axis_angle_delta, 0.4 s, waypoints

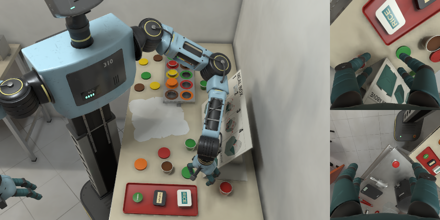R 269 -393 373, 0 0 -100, 0 100 0, 112, tips 19 -66 131, 19 66 131, -19 66 131, -19 -66 131. L 449 192 105, -3 5 -100, -98 -22 2, 59, tips 19 38 131, 19 -38 131, -19 -38 131, -19 38 131. Base. Camera 763 -264 1134, -50 41 -76, 64 77 0

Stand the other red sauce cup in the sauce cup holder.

right position: 0.0 0.0 0.0
left position: 9.2 5.6 -3.7; rotation: 0.12 -0.02 0.99 28.7; gripper: 6.0; thumb: 0.0 0.0 0.0; index: 0.0 -0.1 0.0; middle: 0.0 0.0 0.0; ring: 0.0 0.0 0.0
